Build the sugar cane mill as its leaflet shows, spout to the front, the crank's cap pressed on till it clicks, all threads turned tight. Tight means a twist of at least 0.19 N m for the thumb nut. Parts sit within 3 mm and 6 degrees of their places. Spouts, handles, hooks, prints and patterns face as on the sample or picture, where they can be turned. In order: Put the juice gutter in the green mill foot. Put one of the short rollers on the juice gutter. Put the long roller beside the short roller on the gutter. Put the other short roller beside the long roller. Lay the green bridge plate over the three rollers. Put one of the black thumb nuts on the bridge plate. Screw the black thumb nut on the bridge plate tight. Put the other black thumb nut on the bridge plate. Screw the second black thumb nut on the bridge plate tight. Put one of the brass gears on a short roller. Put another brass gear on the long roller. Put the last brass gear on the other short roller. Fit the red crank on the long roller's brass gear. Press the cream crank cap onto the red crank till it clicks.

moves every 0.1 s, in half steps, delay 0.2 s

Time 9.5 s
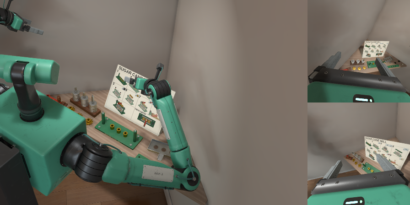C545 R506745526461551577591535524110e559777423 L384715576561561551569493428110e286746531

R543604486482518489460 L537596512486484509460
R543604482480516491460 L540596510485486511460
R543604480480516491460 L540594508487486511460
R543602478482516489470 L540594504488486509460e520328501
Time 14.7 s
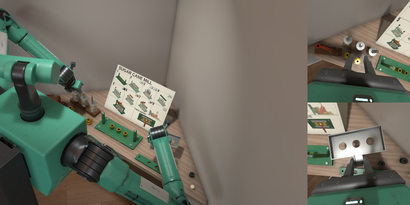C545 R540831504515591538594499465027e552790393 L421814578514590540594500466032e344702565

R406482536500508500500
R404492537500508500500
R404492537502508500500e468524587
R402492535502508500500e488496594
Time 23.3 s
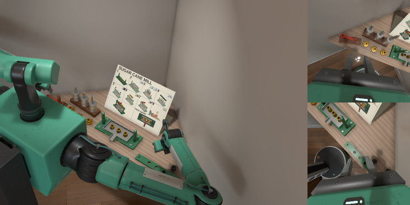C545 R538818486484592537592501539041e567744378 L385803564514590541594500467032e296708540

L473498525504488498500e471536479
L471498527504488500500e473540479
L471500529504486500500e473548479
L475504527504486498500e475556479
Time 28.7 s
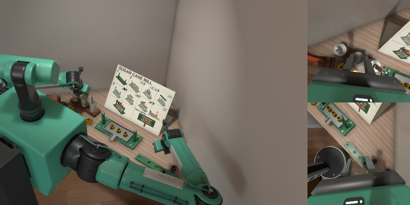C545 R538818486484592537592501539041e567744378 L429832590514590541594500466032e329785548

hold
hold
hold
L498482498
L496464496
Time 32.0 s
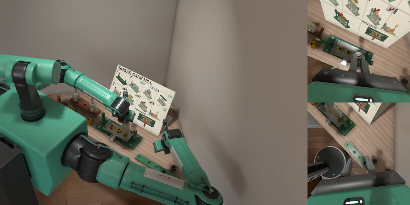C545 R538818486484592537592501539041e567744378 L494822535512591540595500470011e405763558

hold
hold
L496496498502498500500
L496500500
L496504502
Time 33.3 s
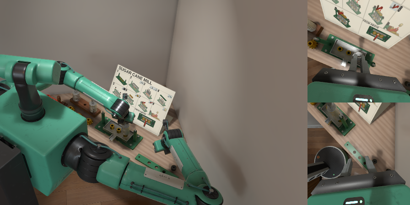C545 R538818486484592537592501539041e567744378 L493826536512590541596501471011e405765558

L496504498
L496502498
hold
hold
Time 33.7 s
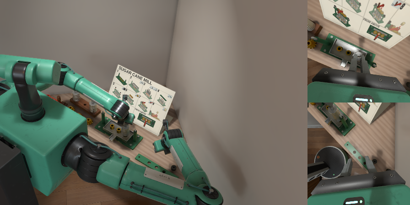C545 R538818486484592537592501539041e567744378 L493828536512590541596500471011e405766557

L498502500500500500518
L498500500
hold
hold
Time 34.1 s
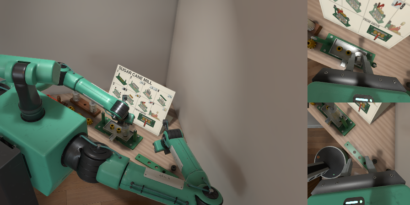C545 R538818486484592537592501539041e567744378 L493829536512590542596500471029e405766557

hold
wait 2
L496478500
L494458502
L486448507500502500500
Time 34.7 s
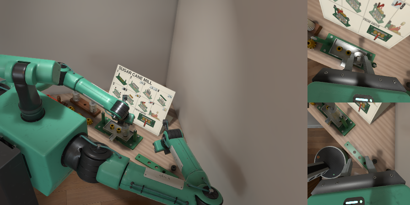C545 R538818486484592537592501539041e567744378 L493828536512590541596500471029e405766557

L475444519
L454452538500502500500
L435466553500504500500
L427474563500504500500e414470534
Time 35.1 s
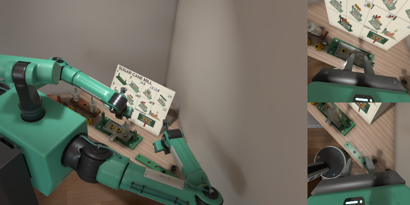C545 R538818486484592537592501539041e567744378 L489817539513590541595500470029e402761561

L425480562500504500504
L425486561500504500500
L425488561500504500500
L425492562500506500500
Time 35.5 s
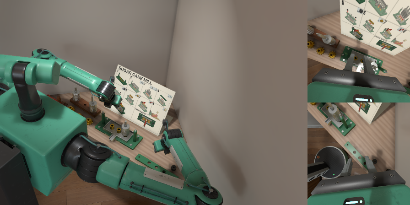C545 R538818486484592537592501539041e567744378 L474812553514590541594500467033e383755568

L425494562
L423498562498504500500e410478500
L425502561498504500500
L433508555500504500500
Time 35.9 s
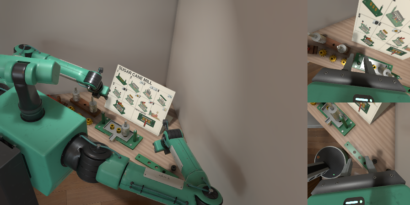C545 R538818486484592537592501539041e567744378 L457811567516590540593500464033e362752570

L446516545
L465520530500502500500
L481522515
L492514504
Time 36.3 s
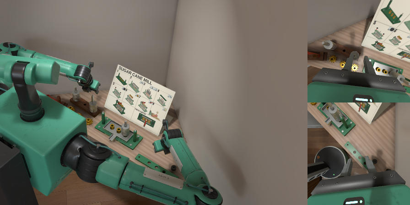C545 R538818486484592537592501539041e567744378 L444813579517591539592500461033e344749568

hold
hold
L496512498502500502500
L496526498
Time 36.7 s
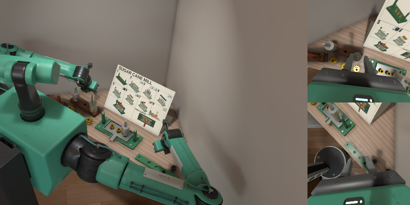C545 R538818486484592537592501539041e567744378 L443816580517591539592500461033e342750567

L498536500
L498540500
L498538500e508514498
L498538498e508514498
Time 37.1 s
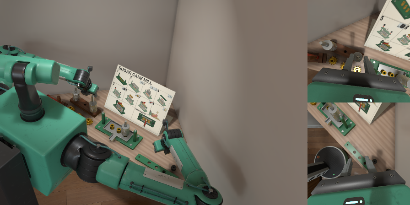C545 R538818486484592537592501539041e567744378 L443822580516591539592501461033e343753567

L498532498e506514498
L498524498
L498512498
hold
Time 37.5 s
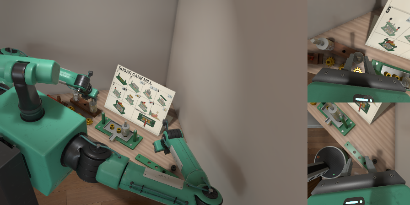C545 R538818486484592537592501539041e567744378 L443830580516591539592501460033e344756566

hold
L496498500500498500467
hold
hold
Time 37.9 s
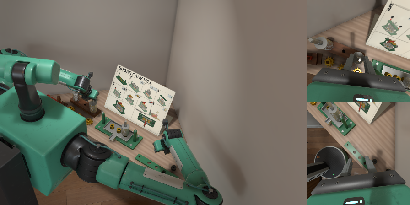C545 R538818486484592537592501539041e567744378 L443832579516591539592501461032e344757566

hold
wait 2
L498478500
L498456500
L504428496
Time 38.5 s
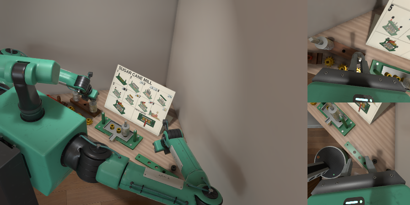C545 R538818486484592537592501539041e567744378 L442832580516591539592501461011e344757566

L507412488502502498500e502462508
L519398477502504498500e516460511
L534400466502504500500e533464514
L552420450502506498500e557472515
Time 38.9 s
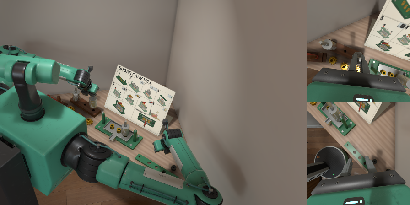C545 R538818486484592537592501539041e567743378 L443819579516591539592501461011e343751567

L567442437500508498500
L575464430500508498500
L578480426502508498500
L578498426502510500500
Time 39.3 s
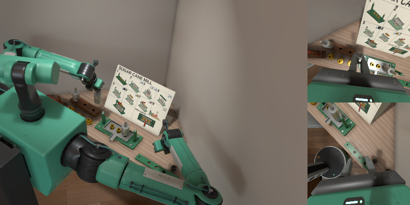C545 R538818486484592536592501539041e567744378 L454802569517591539590501457011e354745570

L576512426500510500500e598514493
L569532429500508498500e591522486
L561548439500508498500e579532482
L542562456500506500500e555538483
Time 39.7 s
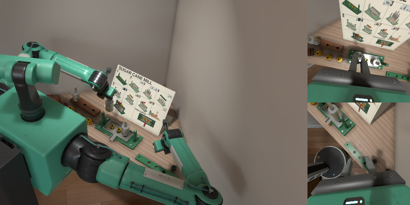C545 R538818486484592537592501539041e567744378 L472802553520590538587501451011e375748570

L523568473
L509556488
L498536496
L496516498
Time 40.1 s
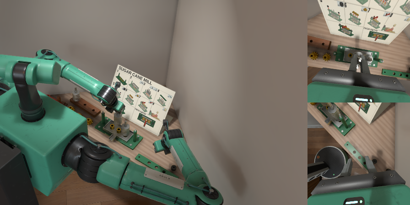C545 R538818486484592537592501539041e567744378 L483816543522590537585501447011e389756566

L496502498500502500500
hold
hold
L496494500
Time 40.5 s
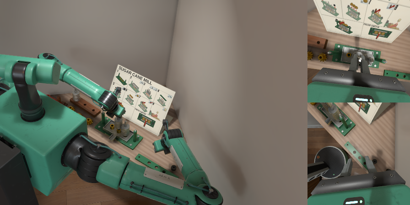C545 R538818486484592537592501539041e567744378 L483822542522590537585501447011e389759565

hold
L496494500
L496494500
L496494500
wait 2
L498496498
L500500498
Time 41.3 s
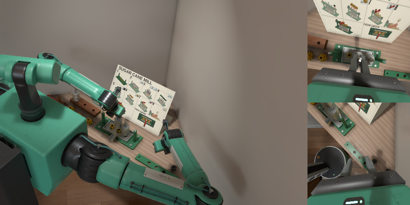C545 R538818486484592537592501539041e567744378 L483822542522590537585501447011e389759565

L500504498
L498506498
L496506498
L496504498
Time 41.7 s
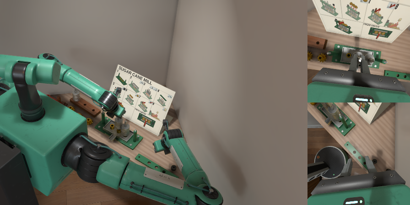C545 R538818486484592537592501539041e567744378 L483823543522590537585501447011e389760565

L496508498
L498512498
L498496500
hold
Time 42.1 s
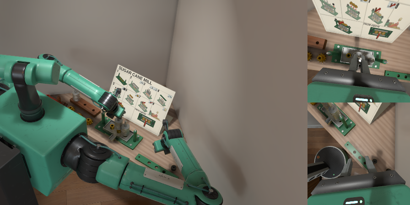C545 R538818485484592537592501539041e567744378 L483824542522590538585502447011e389760565

hold
hold
hold
hold
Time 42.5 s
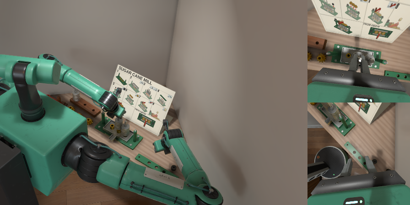C545 R538818486484592536592501539041e567744378 L483824543522590537585501447011e389760565

L496496496
L496494496498498500500
L496496496
L496500498
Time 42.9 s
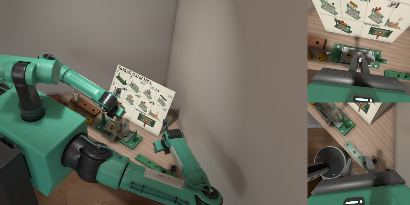C545 R538818486484592537592501539041e567744378 L483824542522590537585501447011e389760565

L496504498
L496506498
L496506498
L496506498
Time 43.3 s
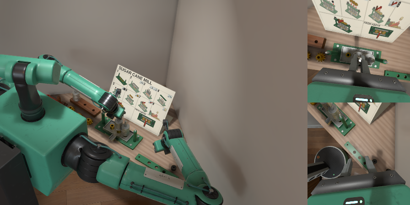C545 R538818486484592537592501539041e567744378 L483825542522590537585500447011e389761565

L496506498
L496506498
L496504498
hold
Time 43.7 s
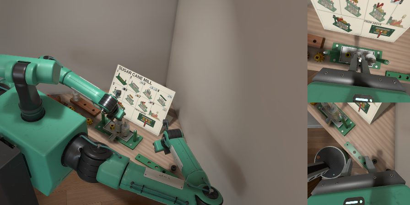C545 R538818486484592537592501539041e567744378 L483828542522590537585501447011e389763564

hold
L496498498500500500518
hold
hold
L496498500
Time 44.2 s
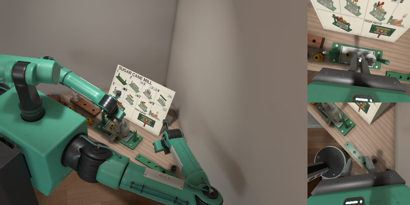C545 R538818486484592537592501539041e567744378 L483828542522590537585501447013e389763564

hold
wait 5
L500498498
hold
hold
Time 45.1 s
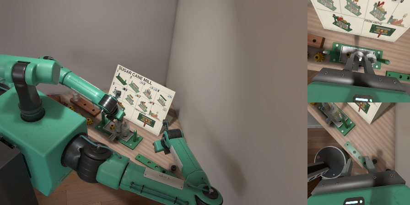C545 R538818486484592537592501539041e567744378 L483828542522590537585501447029e389763564

hold
L496478500
L496454500
L496434500
L492430504500502500500
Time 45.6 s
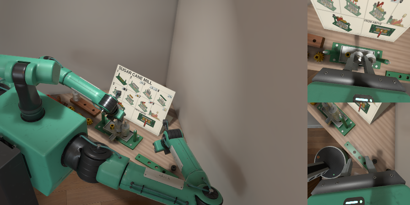C545 R538818486484592537592501539041e567744378 L483826542522590537585501447029e389762564

L469442525500508500500e463460518
L444462545500514500500e427462523
L425478561498516500500e399472519
L419490566500518500500e389478513
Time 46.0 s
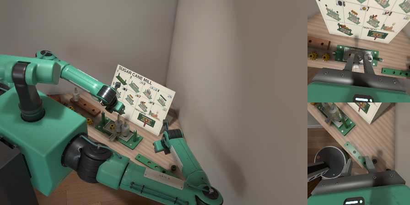C545 R538818486484592537592501539041e567744378 L481813544523590536583501445029e385755567

L419498566500520500500e388482505
L419502564500520500504e388484497
L419504566500520498500e388484489
L419506566500520498500e393482483
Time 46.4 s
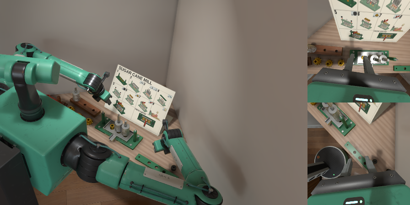C545 R538818486484592537592501539041e567744378 L464810558527591532575501434029e361749570

L419506566500520500500e403480479
L419506566500520500500e409484474
L419508566500520500500e419484472
L419512566500520500500
